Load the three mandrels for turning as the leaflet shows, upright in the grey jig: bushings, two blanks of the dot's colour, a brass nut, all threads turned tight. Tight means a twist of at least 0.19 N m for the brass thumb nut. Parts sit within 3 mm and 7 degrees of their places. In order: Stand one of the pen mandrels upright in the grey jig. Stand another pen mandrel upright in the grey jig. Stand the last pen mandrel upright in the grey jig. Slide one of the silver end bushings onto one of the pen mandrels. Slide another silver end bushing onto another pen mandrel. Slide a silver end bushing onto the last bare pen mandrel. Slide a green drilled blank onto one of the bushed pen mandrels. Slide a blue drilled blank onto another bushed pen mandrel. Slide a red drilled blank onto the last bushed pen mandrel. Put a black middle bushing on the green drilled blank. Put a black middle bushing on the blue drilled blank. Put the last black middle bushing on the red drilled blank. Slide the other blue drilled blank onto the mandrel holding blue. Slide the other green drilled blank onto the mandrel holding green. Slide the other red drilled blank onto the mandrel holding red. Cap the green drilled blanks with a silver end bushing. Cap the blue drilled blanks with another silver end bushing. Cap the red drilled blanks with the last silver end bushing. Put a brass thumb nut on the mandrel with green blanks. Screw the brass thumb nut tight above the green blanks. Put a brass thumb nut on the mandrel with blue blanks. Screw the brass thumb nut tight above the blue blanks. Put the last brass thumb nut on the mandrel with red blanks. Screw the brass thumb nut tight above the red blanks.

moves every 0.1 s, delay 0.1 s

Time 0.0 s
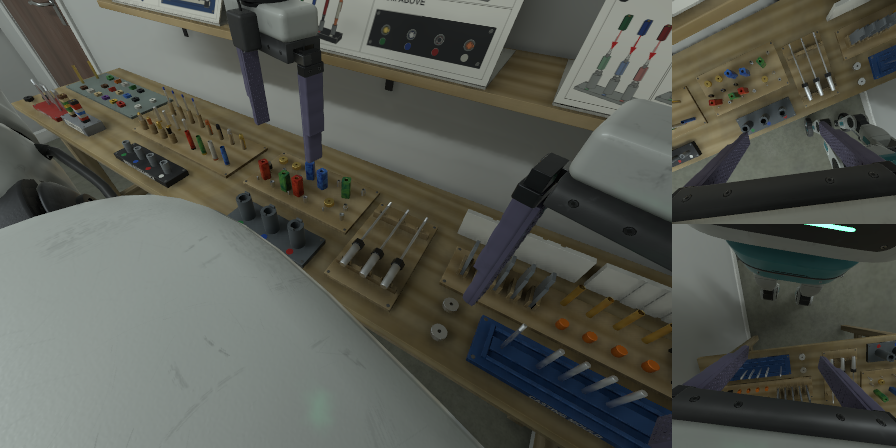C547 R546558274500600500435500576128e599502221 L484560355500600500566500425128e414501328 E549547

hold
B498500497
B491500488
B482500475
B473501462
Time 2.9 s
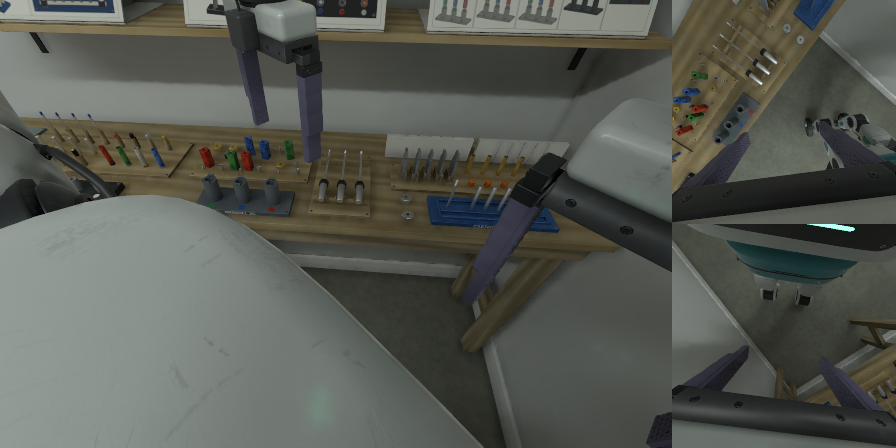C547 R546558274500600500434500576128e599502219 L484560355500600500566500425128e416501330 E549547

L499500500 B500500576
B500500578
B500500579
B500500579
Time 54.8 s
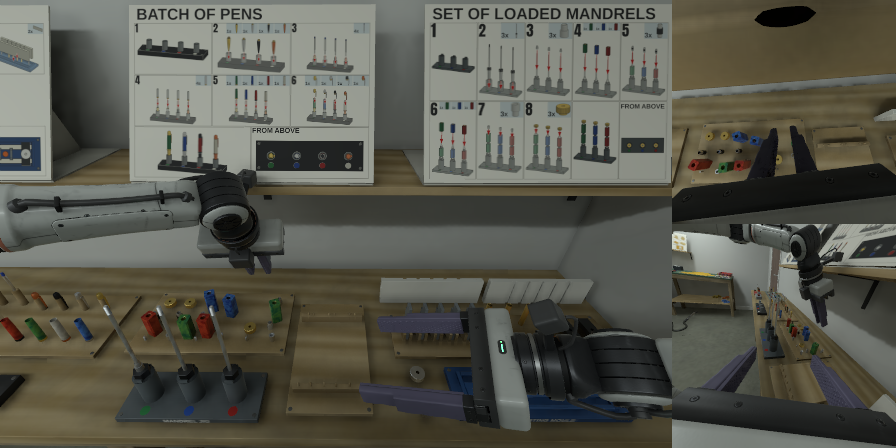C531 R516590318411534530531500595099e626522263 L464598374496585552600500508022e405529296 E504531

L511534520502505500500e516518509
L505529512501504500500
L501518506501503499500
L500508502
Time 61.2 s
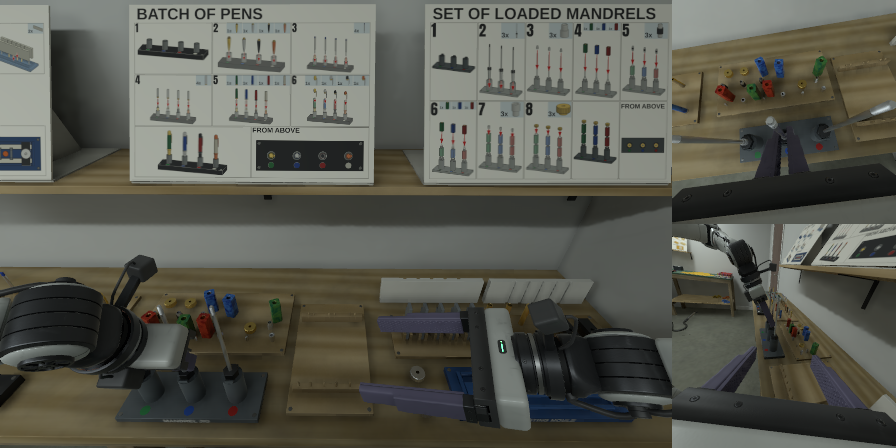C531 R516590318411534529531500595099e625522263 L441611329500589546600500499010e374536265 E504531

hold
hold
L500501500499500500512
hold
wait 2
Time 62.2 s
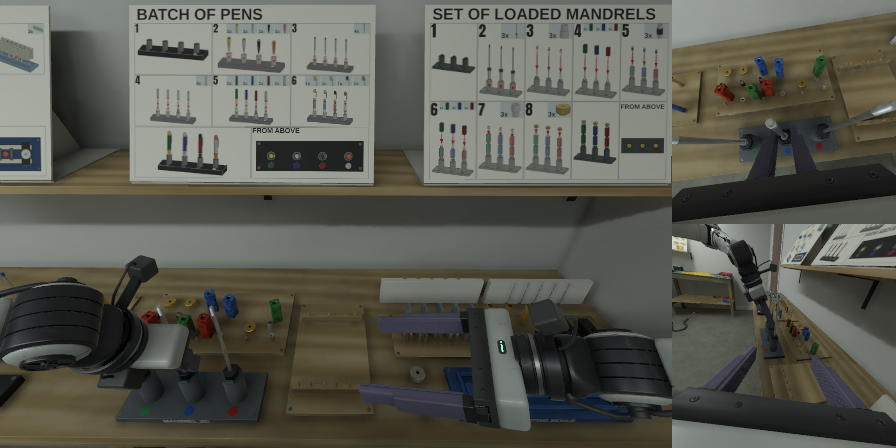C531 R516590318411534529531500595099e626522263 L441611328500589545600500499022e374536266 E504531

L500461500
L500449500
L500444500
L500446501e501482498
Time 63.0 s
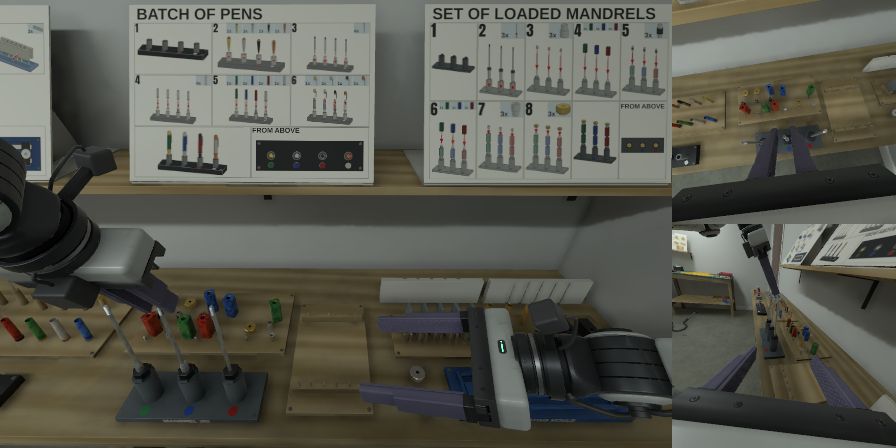C531 R516590318411534529531500595099e625522263 L441576329501589545600500498022e374525263 E504531

L513516529498509501500
L522529535498511501500
L528536536498512500500
L531540535498512500500e524505533
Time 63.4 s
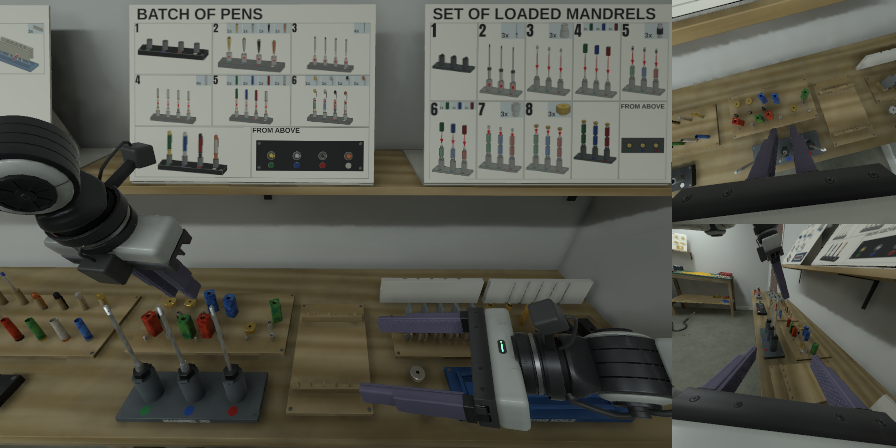C531 R516590318411534529531500595099e626522263 L446581340505591542599501486022e379525271 E504531

L531541533499511500500e526507532
L531542532499510500500e529512532
L528542530499509500500e529516529
L523540527499507500500e527516524
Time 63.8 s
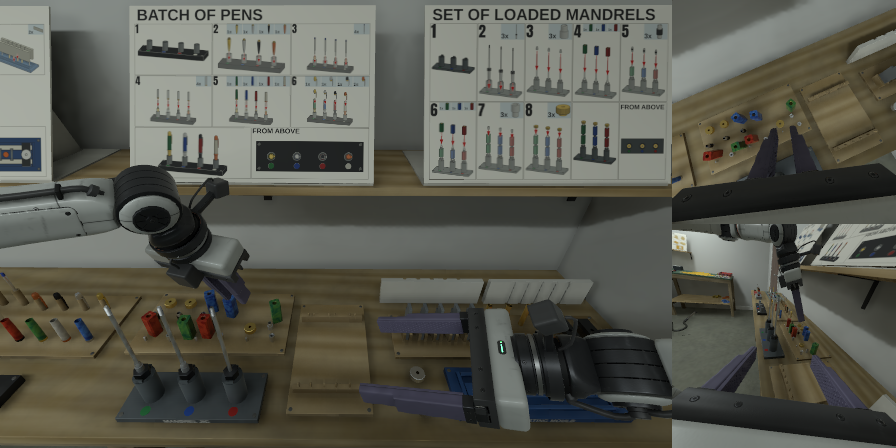C531 R516590318411534530531500595099e626523263 L460599354511592537595500470022e391529286 E504531

L516534522500505500500
L510526515501504500500
L505517509
L501508504
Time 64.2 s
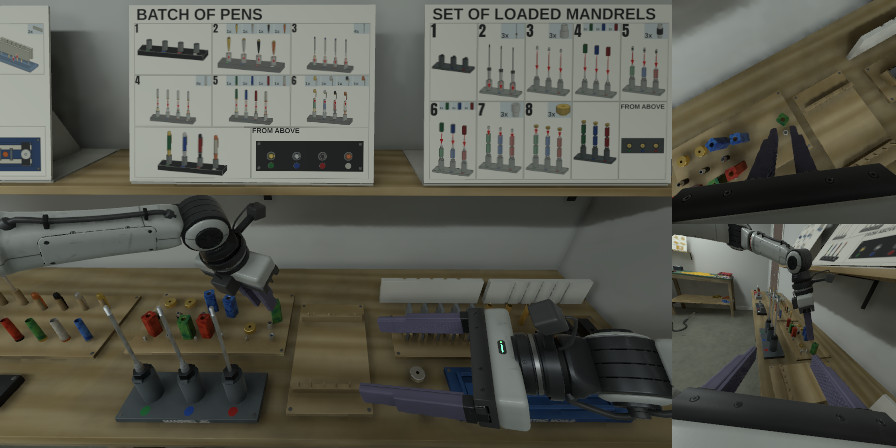C531 R516590318411534530531500595099e626522263 L467614364514593534592500461022e401535294 E504531

hold
hold
hold
hold
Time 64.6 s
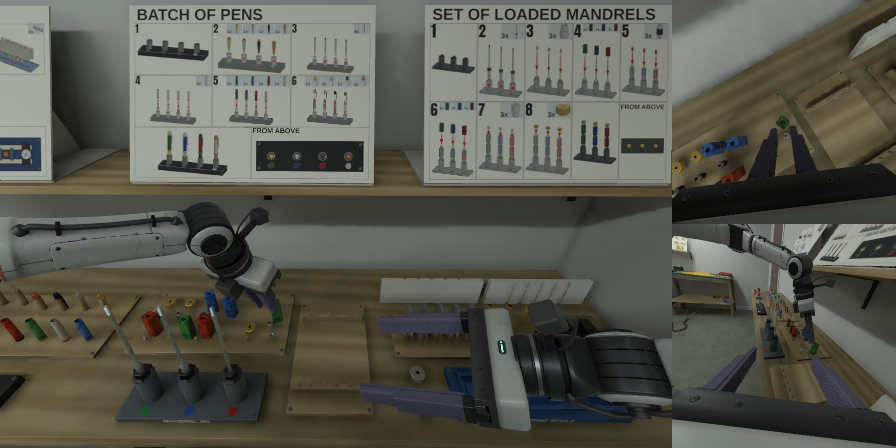C531 R516590318411534529531500595099e626522263 L468616365514593535592500461022e401536295 E504531

L500511500
L500522500
L500527500
L500524500
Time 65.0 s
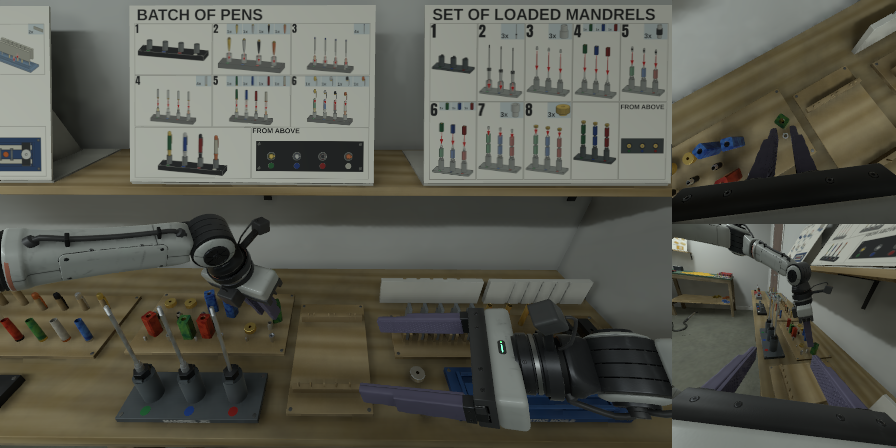C531 R516590318411534529531500595099e626522263 L468620365514593535592500461022e402538295 E504531

L500519500500500500500
L500515500500500500478
L500509500
hold
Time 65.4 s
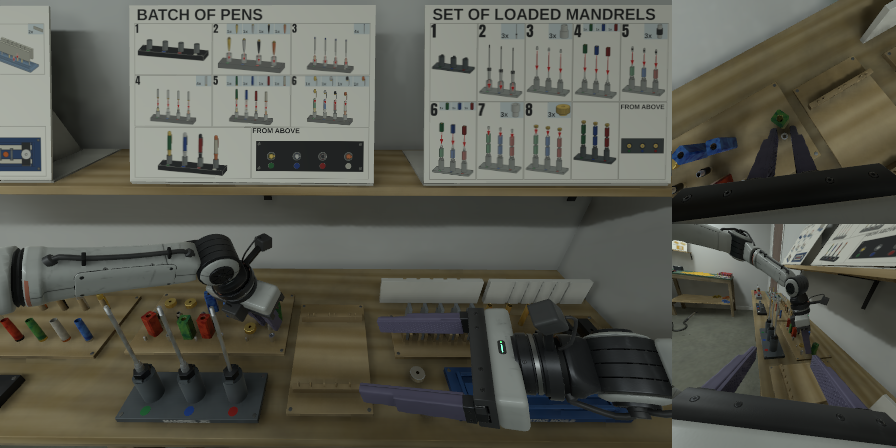C531 R516590318411534529531500595099e626522263 L468630365514593535592500461022e403543296 E504531

hold
hold
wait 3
L500489500e499490500
L500477500e497485499
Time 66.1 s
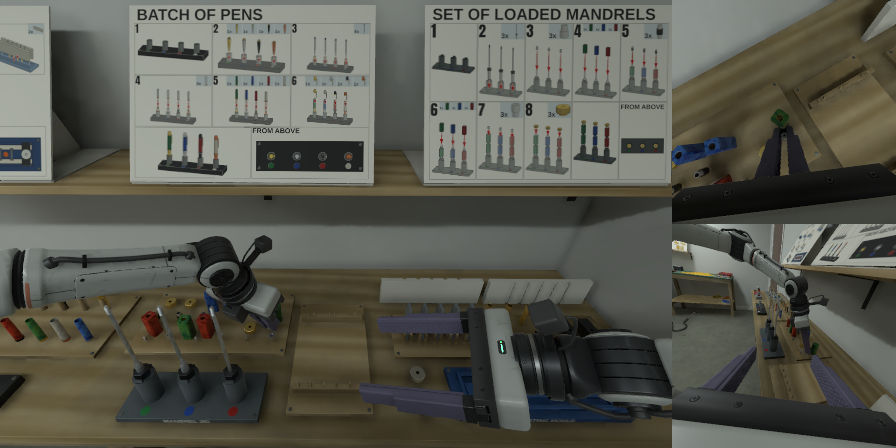C531 R516590318411534529531500595099e626522263 L468630365514593535592500461010e403543296 E504531

L500468499
L499465498499500500500
L497459493499498500500
L495454487499497500500
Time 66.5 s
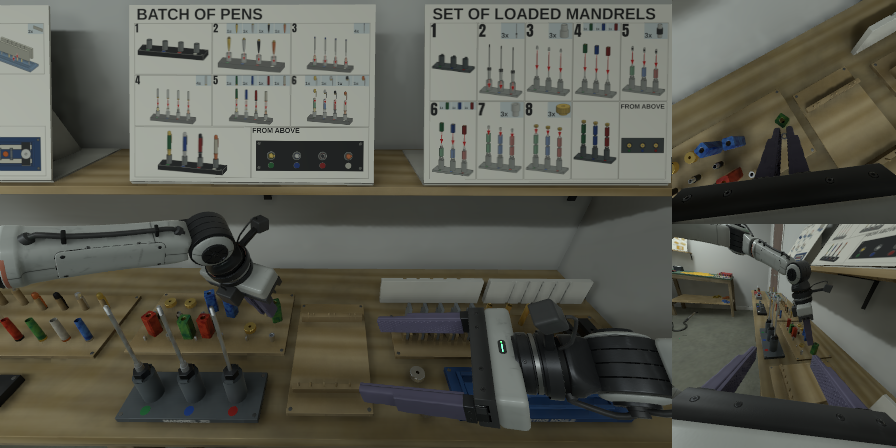C531 R516590318411534529531500595099e626522263 L467617364514593535592500461010e401537295 E504531

L493453479499495500500e487476488
L492456472498493501500
L493458467498490501500
L494460465498489500500
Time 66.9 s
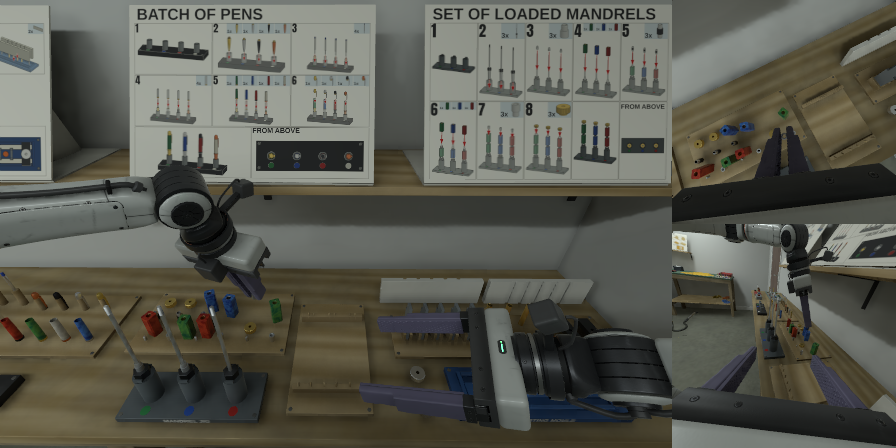C531 R516590318411534529531500595099e626522263 L465600358512593535594500467010e395527289 E504531

L495461464499488500500
L495462463499488500500e494479487
L494467465500489500500
L494474468500490500500
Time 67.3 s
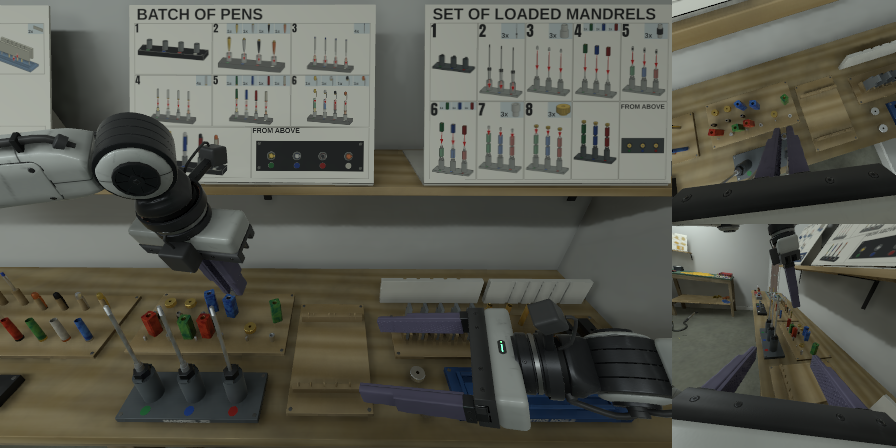C531 R516590318411534529531500595099e626522263 L462582342506593536599500483010e391519283 E504531

L494484474500491500500
L495493481500493500500
L497498490500496500500
hold
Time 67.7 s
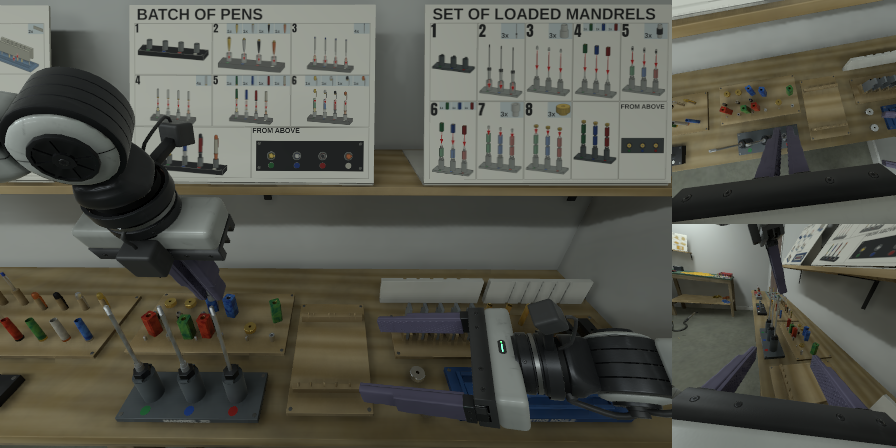C531 R516590318411534529531500595099e625522263 L460572330502593538600500497010e388515279 E504531

hold
hold
hold
L500504500
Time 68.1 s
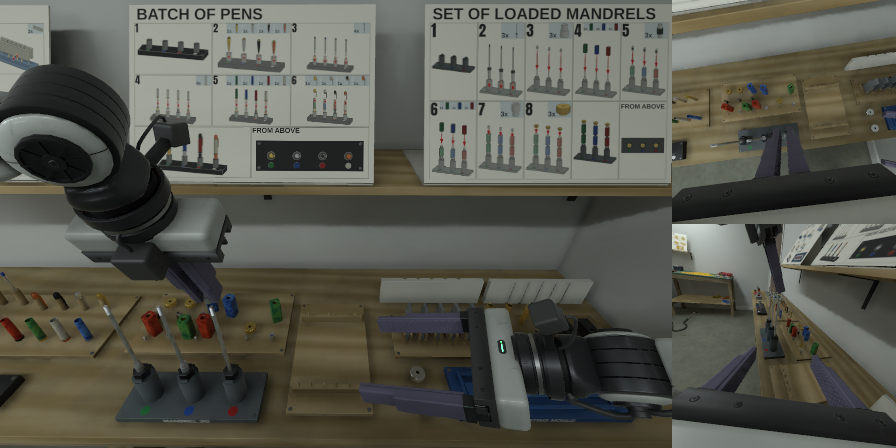C531 R516590318411534529531500595099e625522263 L459572328501593537600500499010e388515278 E504531

L500508500
L500509500
L500508500
hold
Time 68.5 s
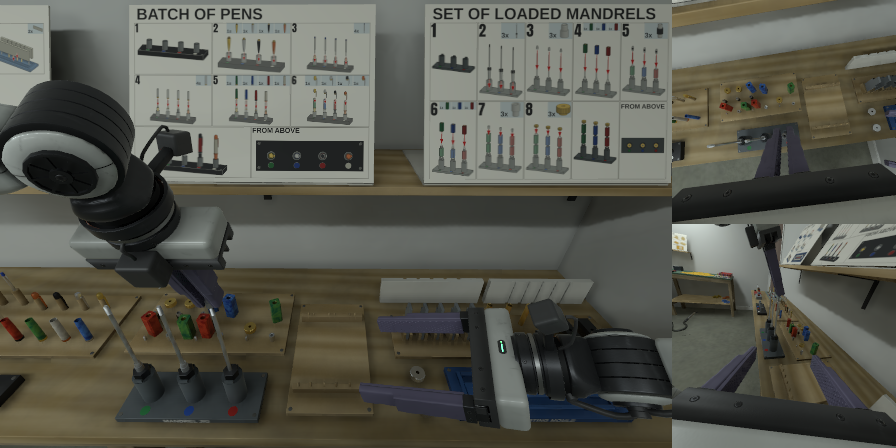C531 R516590318411534529531500595099e626522263 L459574328501593537600500499010e388516279 E504531

L500502500
hold
hold
L500515500
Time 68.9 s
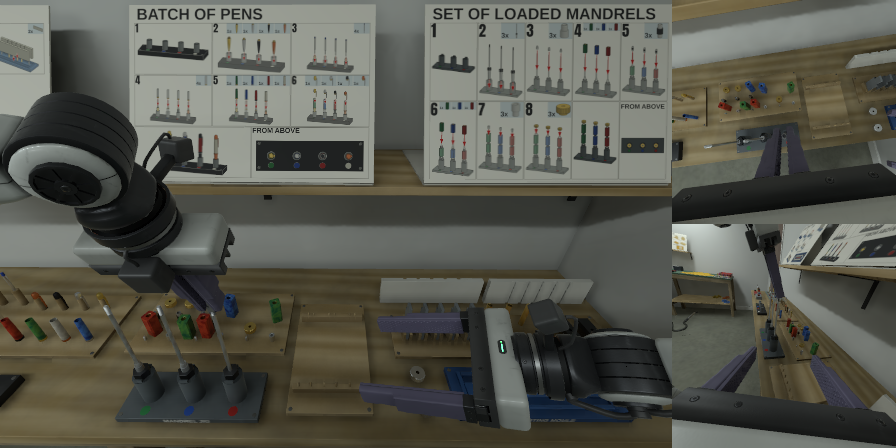C531 R516590318411534529531500595099e626522263 L459576328501593537600500499010e388517279 E504531

L500531500
L500542500e499513504
L500547500
L500547499
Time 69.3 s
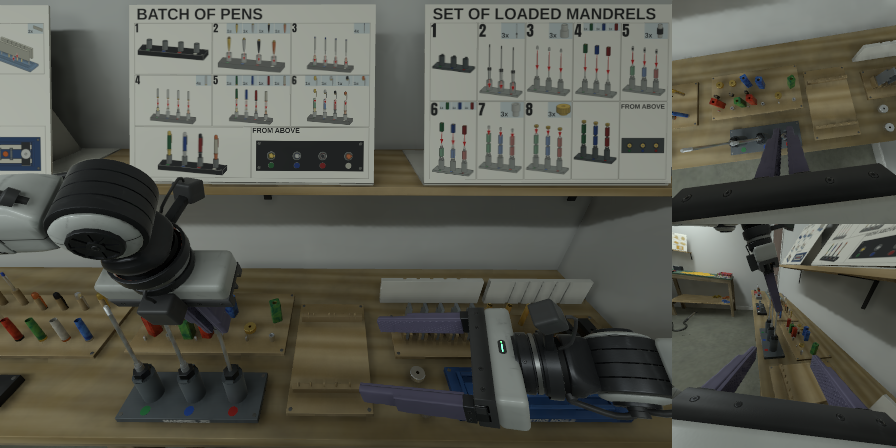C531 R516590318411534529531500595099e626522263 L459590328500593537600500499010e387521280 E504531

L500543500
L500533500
L500522500
L500511499
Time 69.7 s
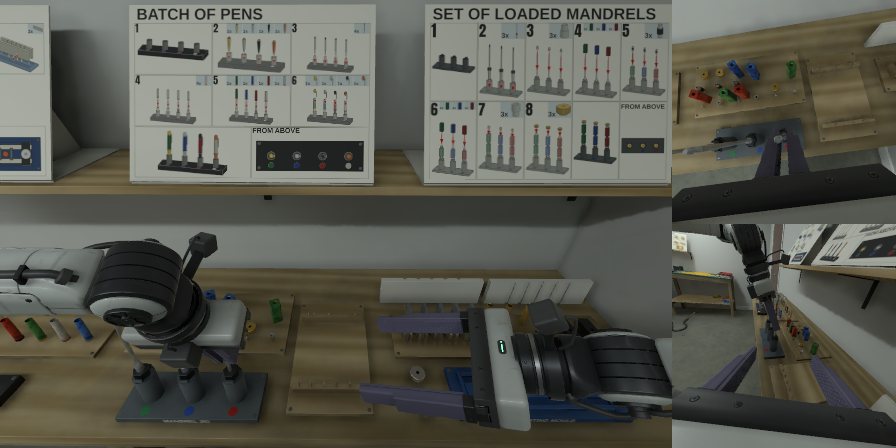C531 R516590318411534529531500595099e626522263 L459606328501593537600500499010e388529283 E504531

hold
L500500500
hold
hold
L500500500500500500512
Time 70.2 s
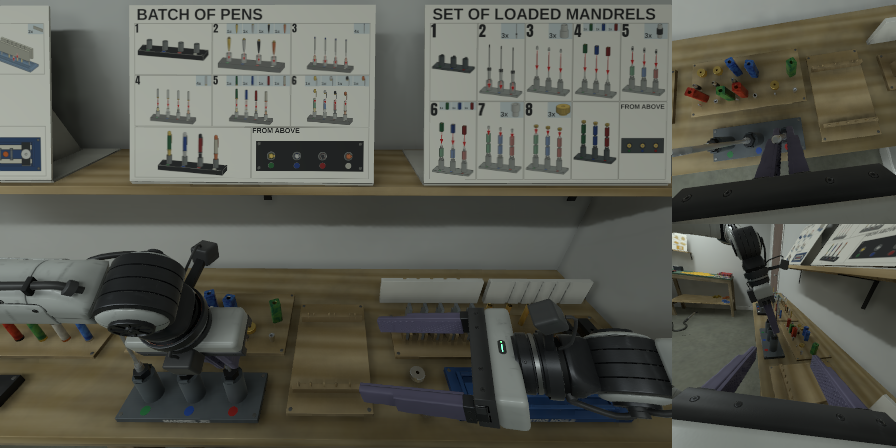C531 R516590318411534529531500595099e626522263 L459609328501593537600500499010e388530283 E504531

hold
hold
hold
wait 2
L500497500
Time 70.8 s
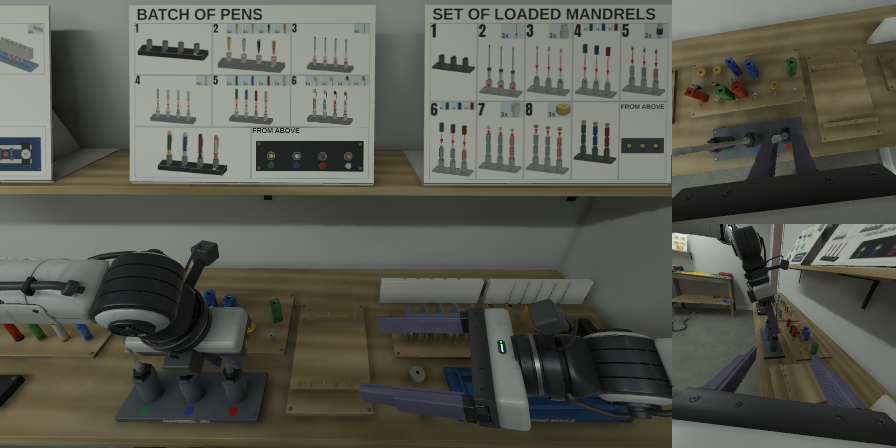C531 R516590318411534529531500595099e626522263 L459609328501593537600500499022e388530283 E504531

L500485500e500490498
L500471500e500484496
L500457500e500480494
L500448500
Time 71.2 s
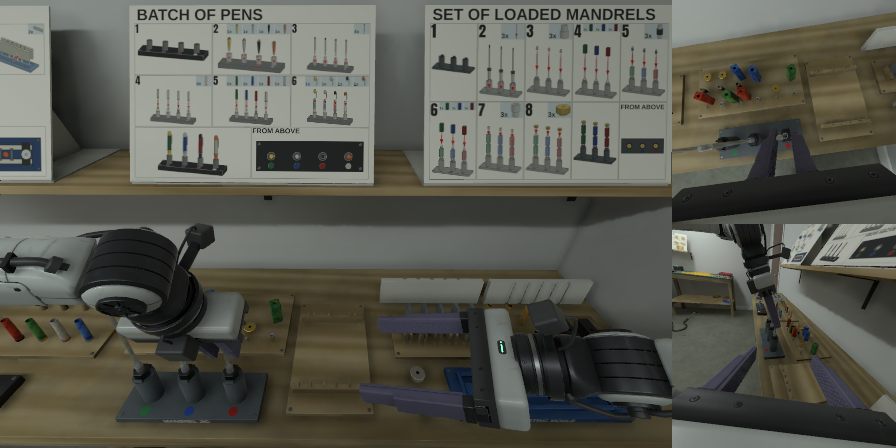C531 R516590318411534529531500595099e625522263 L459600328501593538600500499022e388527282 E504531

L500448500
L500455500500500501511
L500466501
L500478503500499500500
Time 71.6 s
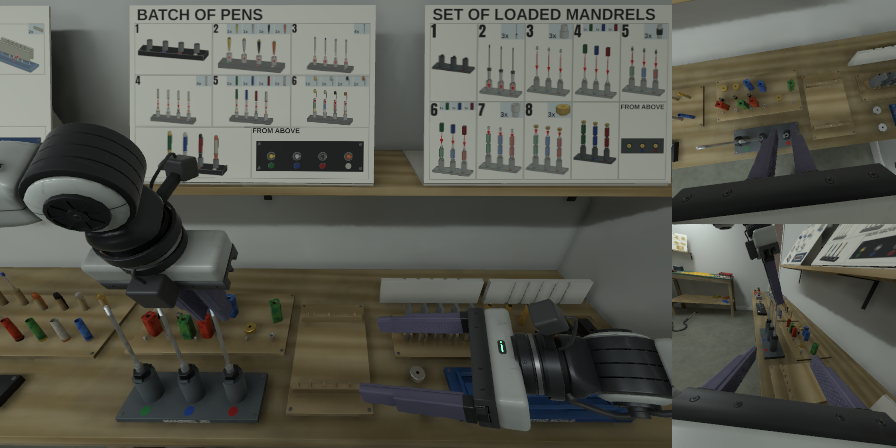C531 R516590318411534529531500595099e626522263 L459580328501593538600500499022e387518279 E504531

L501497512500497500500
L502515521500495500500e510501511
L505529531500491500500e518505519
L508536538500488500500e524509525
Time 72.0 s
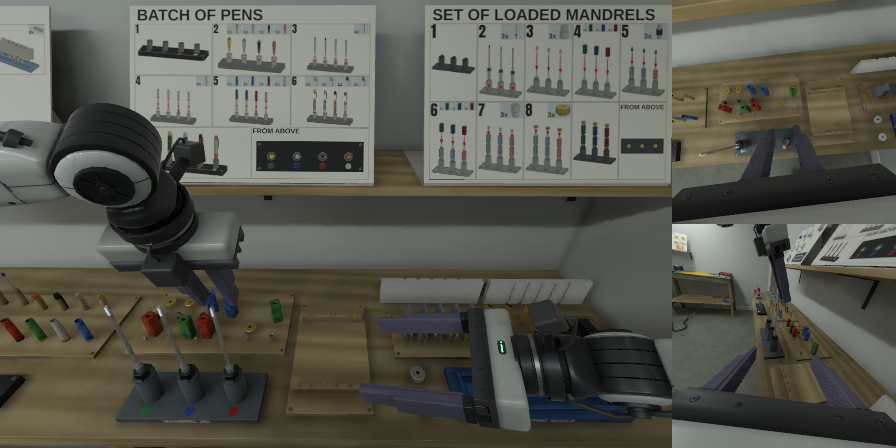C531 R516590318411534529531500595099e626523263 L460580335498593537600500505033e390517281 E504531

L510540541500486500500e530512528
L511541542501485500500
L512541542501485500500
L512539541501487500500
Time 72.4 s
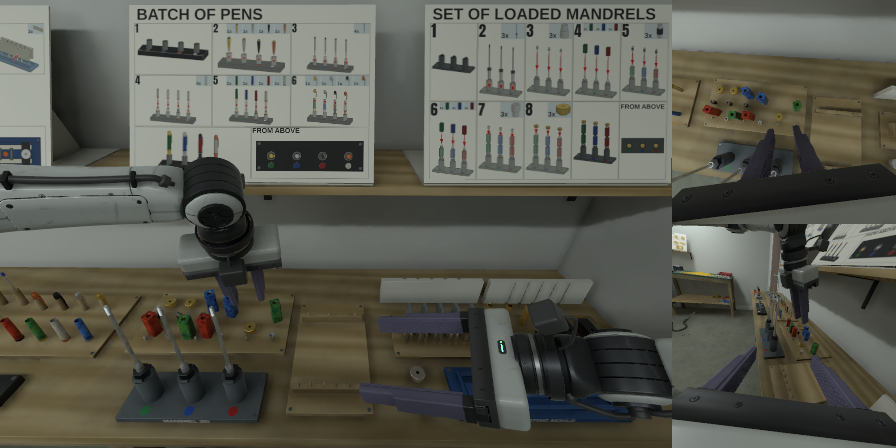C531 R516590318411534530531500595099e626522263 L464597352490593535596501526033e403522293 E504531

L510536538501490500500
L508532533502493499500
L506525525502496499500
L504518517
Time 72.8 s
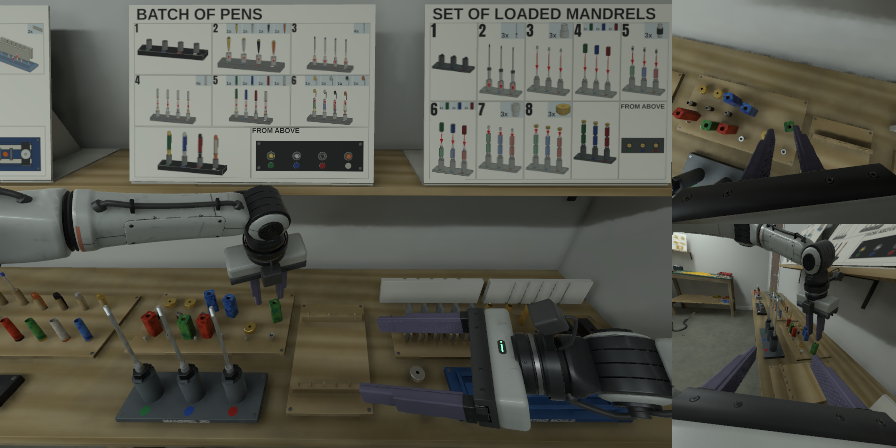C531 R516590318411534530531500595099e626522263 L468612367485593534592501540033e418531302 E504531

L502510508e508502503
Le503499501
hold
L500500500500500500500
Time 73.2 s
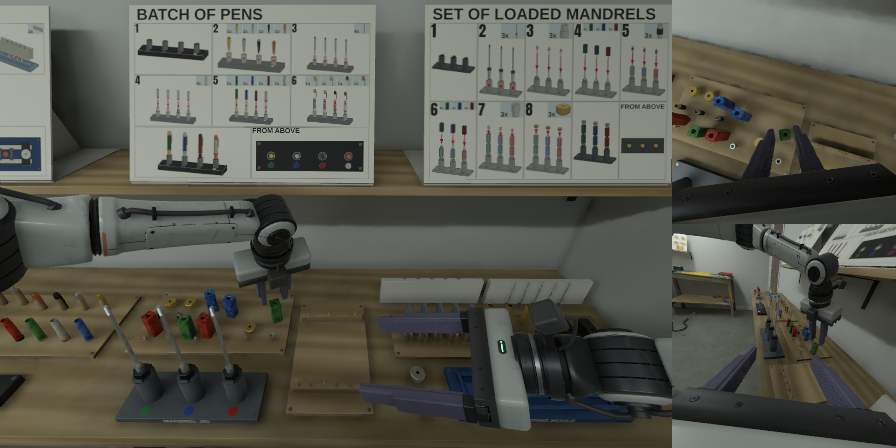C531 R516590318411534529531500595099e626522263 L469616371485593534592500540033e422533303 E504531

hold
hold
hold
L500509500
L500517500
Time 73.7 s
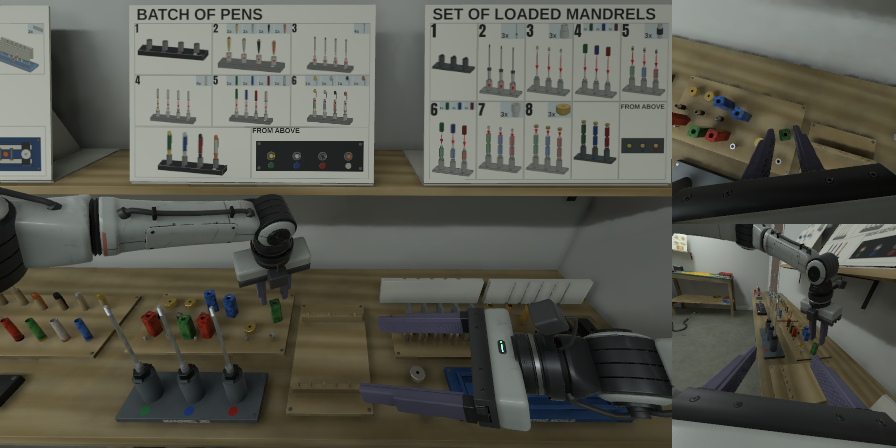C531 R516590318411534529531500595099e626522263 L469615371485593534592500540033e422533303 E504531

L500519500
L500516501500500500477
L500509500
L500503500
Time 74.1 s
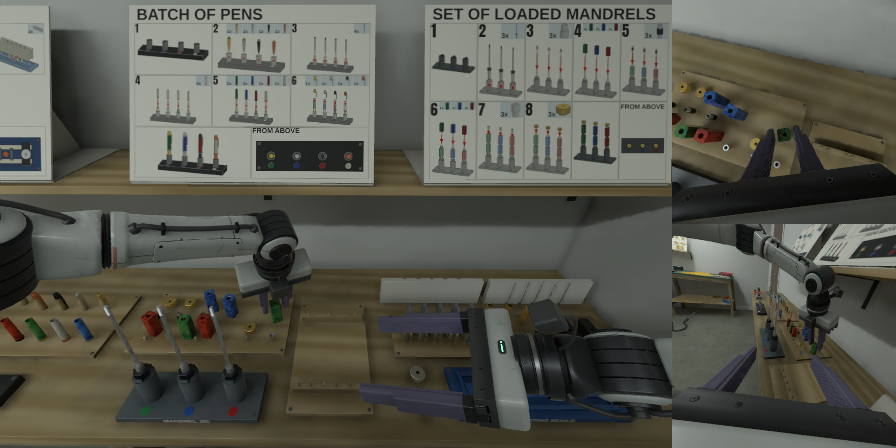C531 R516590318411534529531500595099e626522263 L469623371485593534592500540033e423538304 E504531

hold
hold
hold
L499491499
L496481497500501500500
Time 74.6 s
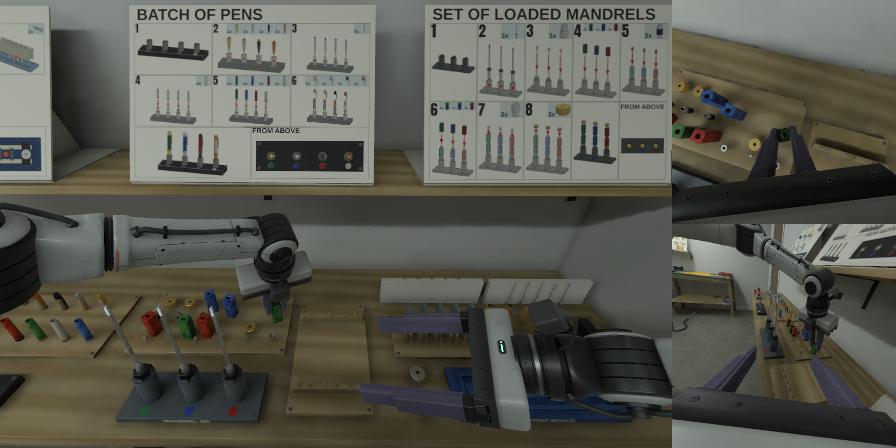C531 R516590318411534529531500595099e626522263 L469624371485593534592500540021e423538304 E504531

L489474491500503500500
L481472483500506500500
L474468477500507500500
L470464474500507500500e458477476
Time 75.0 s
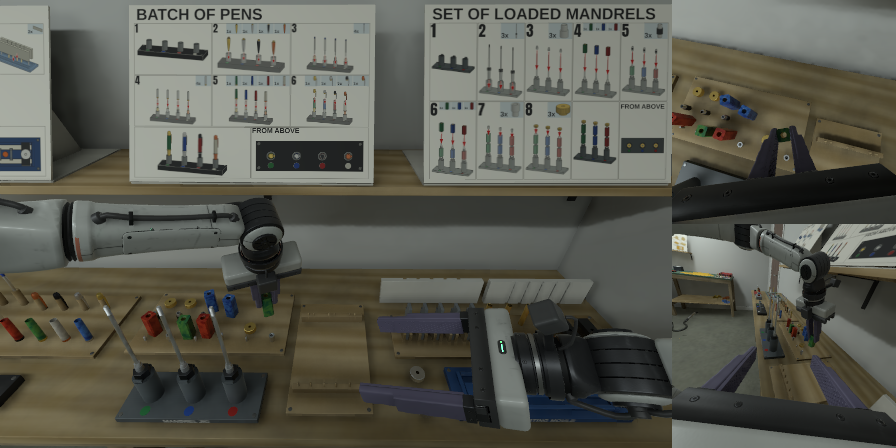C531 R516590318411534529531500595099e625522263 L465614367487592536594500535021e414533301 E504531

L468462474499507500500
L469461474499507500500
L469461475499507501500
L469461475499507501500
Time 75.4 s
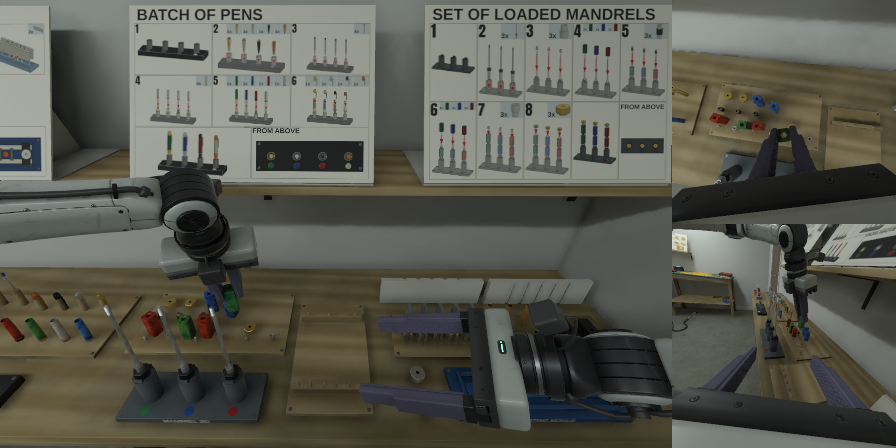C531 R516590318411534529531500595099e625522263 L451597356491592537597499525021e395524289 E504531

L469460475499507500500
L469461474499507500500
L468462473499508501500
L468464472499508501500e477500463
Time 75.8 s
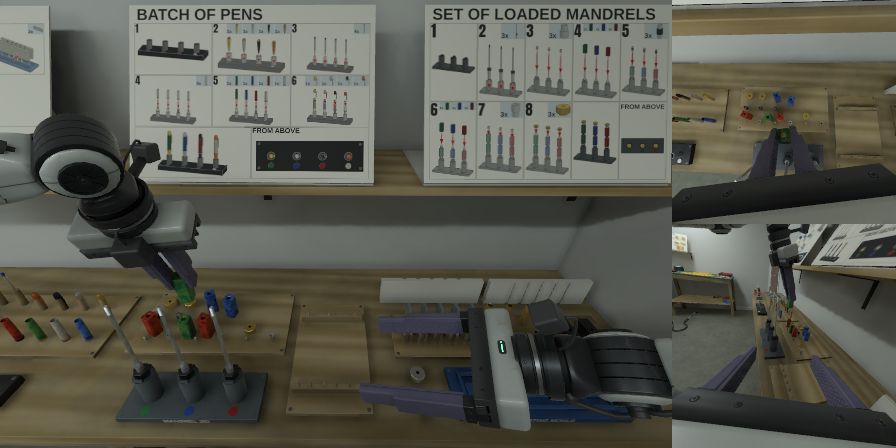C531 R516590318411534529531500595099e625522263 L440582346495592538599499516021e381522273 E504531

L471469472499507500500
L475476474499506500500
L481487478499505501500
L487497483499504501500
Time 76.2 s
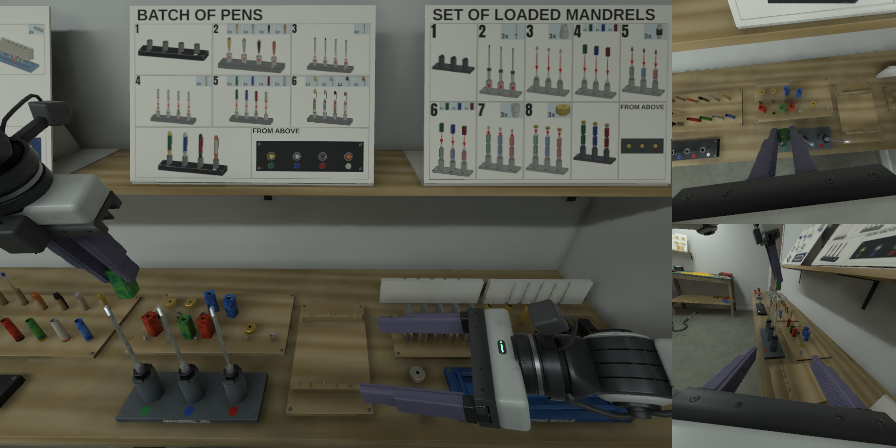C531 R516590318411534529531500595099e626522263 L426567333499592538600499503021e372524258 E504531

L493500490
L498500497500501500500
L500500500
hold
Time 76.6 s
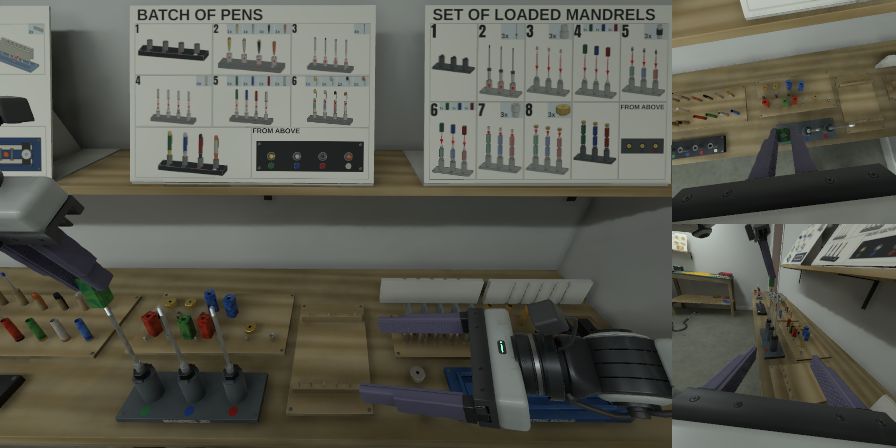C531 R516590318411534529531500595099e626522263 L422566328500593538600500499021e370527253 E504531

hold
L499505500
L499510500
L500516500
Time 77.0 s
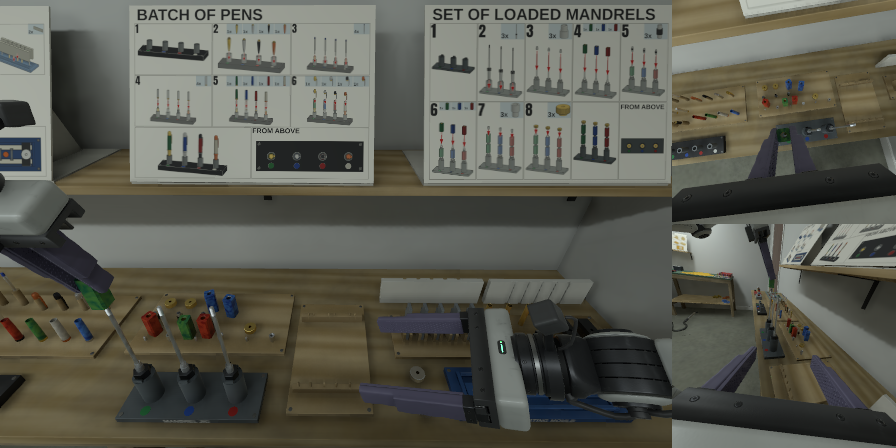C531 R516590318411534529531500595099e626522263 L422567328500593538600500499021e370527253 E504531

L501522500
L500532500
L500541500
L500545500
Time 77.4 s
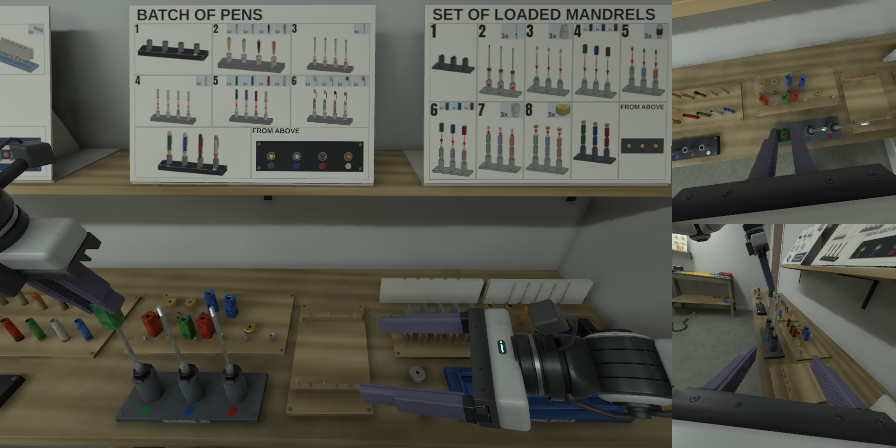C531 R516590318411534529531500595099e625522263 L422579328500593538600500499021e369531251 E504531

L500544500
L500538500
L500530500
L500522500
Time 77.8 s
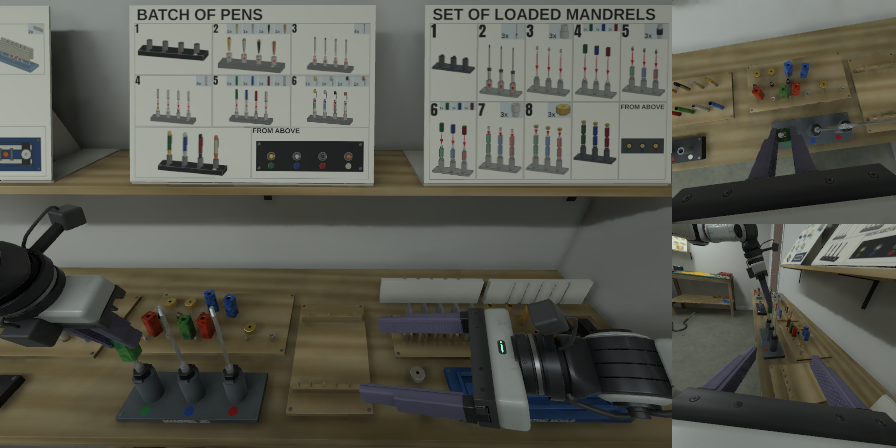C531 R516590318411534529531500595099e626522263 L422597328500593538600500499021e368535250 E504531

L500515499
L500507499
hold
L500501500
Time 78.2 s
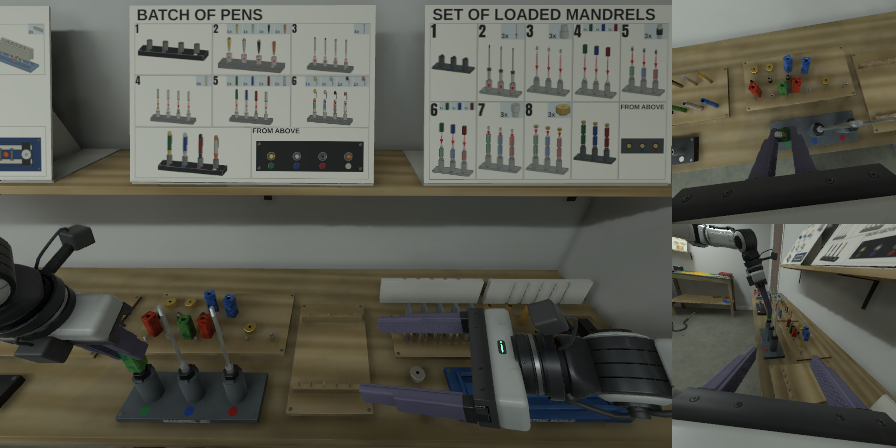C531 R516590318411534529531500595099e626522263 L422602328500592538600500499021e368536250 E504531

hold
hold
L500501500499500500512
hold
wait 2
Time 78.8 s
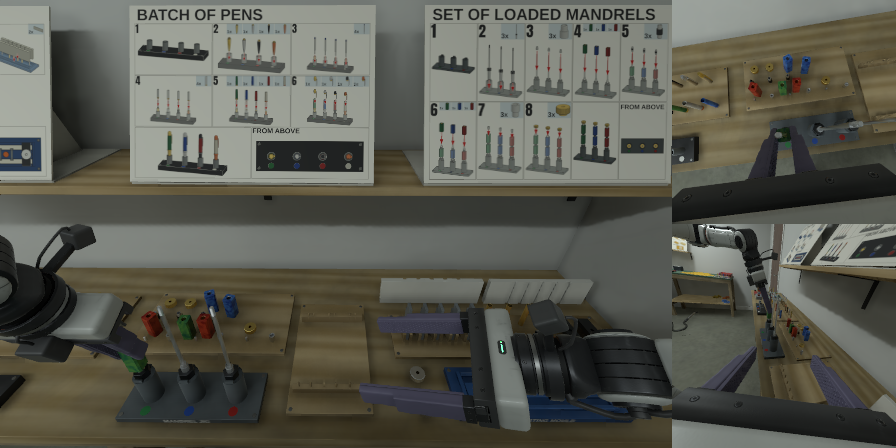C531 R516590318411534529531500595099e625523263 L422602328500593538600500499021e368536250 E504531

hold
hold
L500492500
L500479500
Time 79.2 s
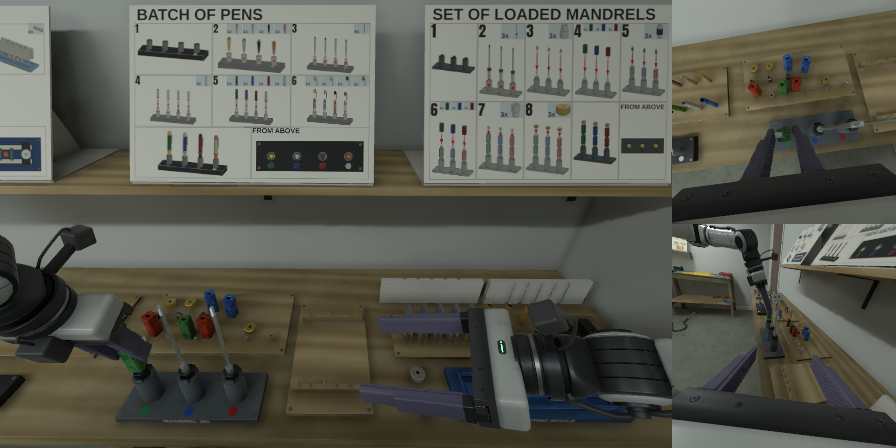C531 R516590318411534529531500595099e626522263 L422603328500593537600500499033e368536250 E504531

L500464500e500491498
L500453500
L500452501
L500460500
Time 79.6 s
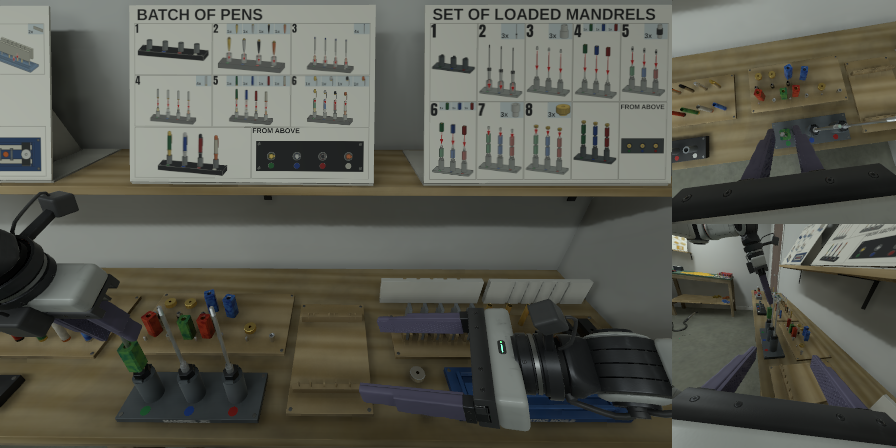C531 R516590318411534529531500595099e626522263 L422588328500593538600500499033e368533250 E504531

L500472502
L501486506500501500500
L503503514500503500500
L507519525500504500500
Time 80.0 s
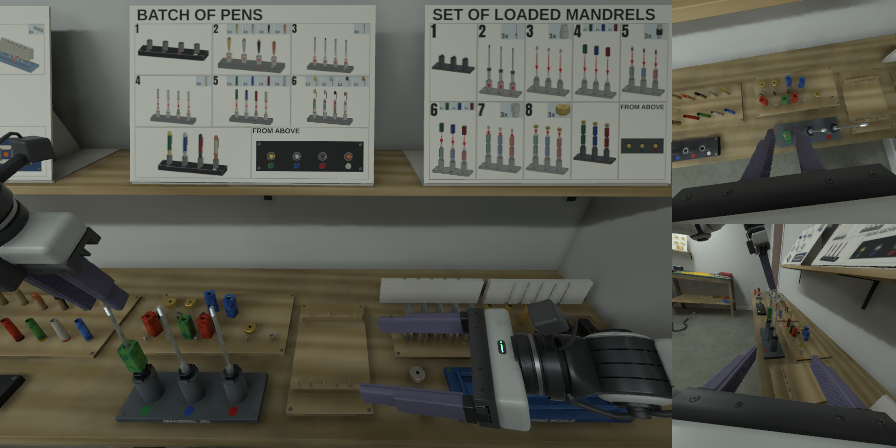C531 R516590318411534529531500595099e626523263 L422575329501593537600500498033e369530252 E504531

L512530534500505500500e511494525
L517535539500506500500
L520536541501507500500
L522537542501507500500
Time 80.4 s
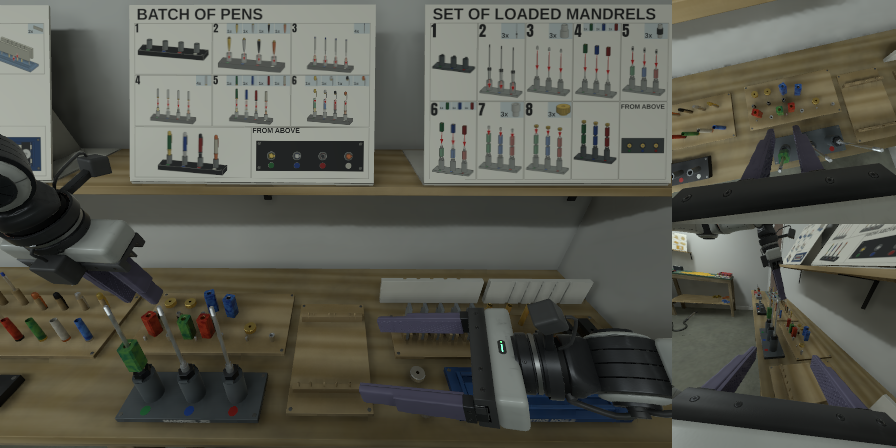C531 R516590318411534529531500595099e626522263 L427586342503593536600500491033e374528263 E504531

L524536542501506500500
L524536542501506500500e526504535
L521535539502505500500
L517531536502504500500
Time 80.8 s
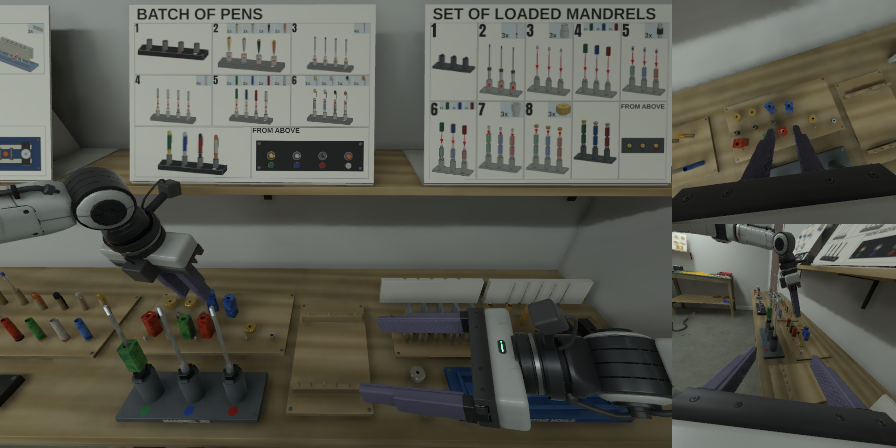C531 R516589318411534530531500595099e626522263 L437602360507593536598500481033e384529279 E504531

L513526529501503499500
L509521521501502499500
L505513513501501500500
L502505506
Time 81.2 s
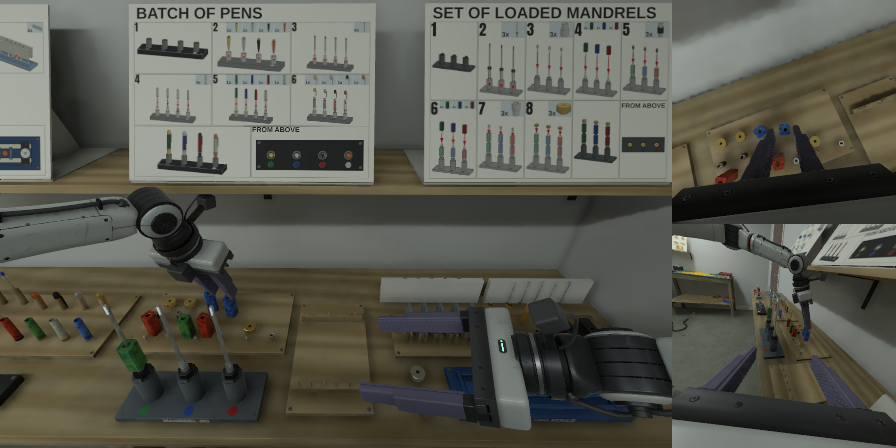C531 R516589318411534530531500595099e626522263 L443614373509593536597500477033e394534289 E504531

hold
hold
hold
hold
